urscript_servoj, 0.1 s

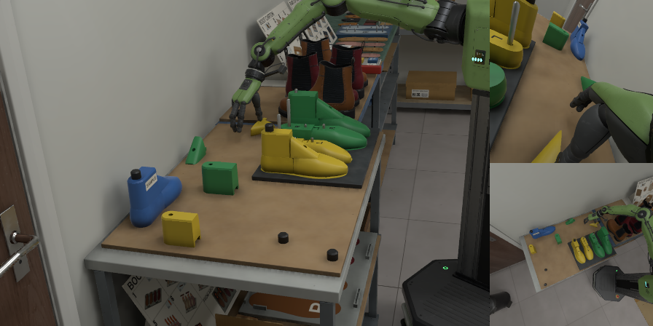R joints -51 115 66 28 110, 503 -579 62, 0 0 -100, 99 11 0, 96, tips 15 -9 124, 24 102 125, 7 102 126, -10 41 66. Torso joints 654. Base. Camera 1716 808 746, -59 -69 -41, -74 67 -7
servoj([-0.8952, 2.0050, 1.1550, 0.4909, 1.9169])
rq_move(0)
set_thumb([0.015, -0.009, 0.124])
set_index([0.024, 0.102, 0.125])
set_middle([0.007, 0.102, 0.126])
set_ring([-0.010, 0.041, 0.066])
set_torso([0.654])
set_base([0.000, 0.000, 0.0000])

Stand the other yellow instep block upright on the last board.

servoj([-0.9048, 2.0137, 1.1486, 0.4727, 1.9205])
rq_move(1)
set_thumb([0.015, -0.008, 0.124])
set_middle([0.007, 0.103, 0.126])
